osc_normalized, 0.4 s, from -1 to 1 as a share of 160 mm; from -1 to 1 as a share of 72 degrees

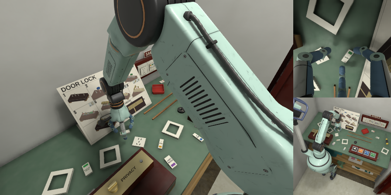R 479 32 38, -12 5 -99, 92 -36 -13, 65, tips 0 -40 146, 35 21 147, -35 21 146. Base. Camera 65 182 547, 65 -48 -60, -63 -77 -6

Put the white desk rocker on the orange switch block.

[-0.007, -0.021, -0.076, 0.000, 0.000, 0.000, 0.07, 0.000, 0.000, 0.000, 0.000, 0.000, 0.000, 0.000, 0.000, 0.000, 0.000, 0.000, 0.000]
